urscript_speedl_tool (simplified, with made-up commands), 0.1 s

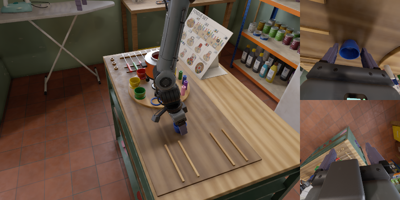R -403 418 1340, 0 100 0, 4 0 100, 94. L 132 698 638, 28 95 10, -34 0 94, 70. Base. Camera 735, 0 65 76, 100 0 0

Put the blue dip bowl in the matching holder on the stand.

right: speedl(in_tool([0.000, 0.000, 0.000, 0.00, 0.00, 0.00]), a=5)
right: rq_move(0)
left: speedl(in_tool([0.000, 0.000, 0.000, 0.00, 0.00, 0.00]), a=5)
left: rq_move(84)
set_base([0.000, 0.000, 0.00])
